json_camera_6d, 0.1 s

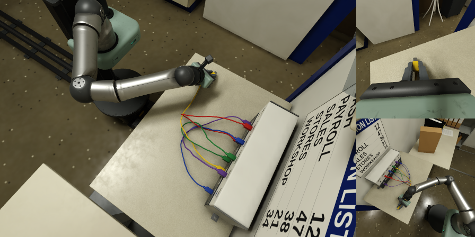R 153 -201 910, 60 -20 78, 62 73 -28, 15. Base. Camera 1569, 3 -39 -92
{"arm": {"position": [0.153, -0.201, 0.910], "rotation": [0.512, -0.651, -0.561, 0.620, 0.732, -0.283], "gripper": 0.015}, "base": [0.000, 0.000, 0.000]}

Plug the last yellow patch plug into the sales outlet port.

{"arm": {"position": [0.159, -0.201, 0.883], "rotation": [0.546, -0.606, -0.579, 0.541, 0.782, -0.308], "gripper": 0.000}, "base": [0.000, 0.000, 0.000]}
